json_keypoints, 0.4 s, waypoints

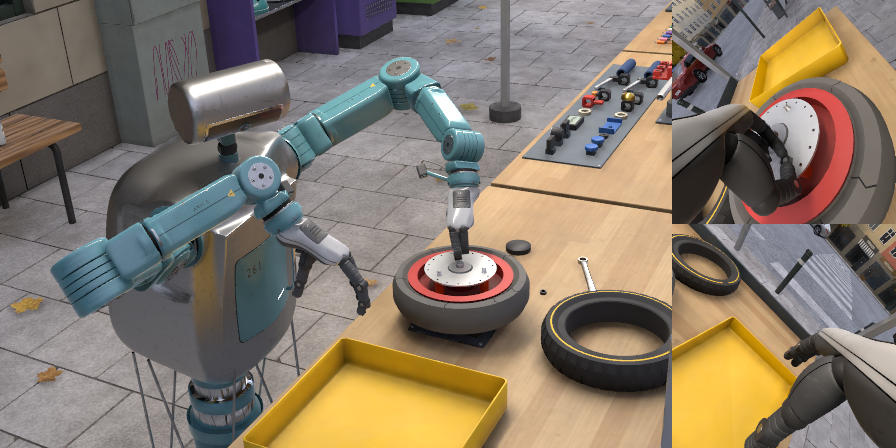R 447 -262 265, 0 0 -100, 100 0 0, 96, tips 15 -12 123, 21 106 124, 4 106 125. L 497 184 118, 0 0 -100, -37 93 0, 2, tips 18 -34 106, 18 -58 108, 7 -44 66. Base. Camera 1081 -1378 1020, -43 79 -44, 89 45 -8
{"right": {"points": [447.5, -262.0, 385.2, 389.2, -261.3, 265.4, 505.2, -261.8, 265.1], "thumb": [15.1, -12.1, 123.1], "index": [21.2, 105.7, 124.2], "middle": [4.1, 106.3, 125.3]}, "left": {"points": [497.5, 184.1, 237.9, 493.4, 194.7, 117.9, 501.5, 174.1, 117.9], "thumb": [17.7, -33.8, 106.0], "index": [18.3, -57.8, 107.9], "middle": [6.7, -44.1, 65.9]}, "base": [0.0, 0.0, 0.000]}

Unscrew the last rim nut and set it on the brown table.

{"right": {"points": [447.4, -262.4, 385.5, 389.3, -261.5, 265.5, 505.3, -262.3, 265.4], "thumb": [15.0, -12.0, 123.1], "index": [21.2, 105.6, 124.3]}, "left": {"points": [495.4, 186.4, 237.8, 487.5, 192.3, 117.8, 503.4, 180.0, 117.8], "thumb": [17.8, -36.8, 104.9], "index": [18.7, -53.1, 105.7], "middle": [6.7, -44.1, 63.5]}, "base": [0.0, 0.2, 0.000]}
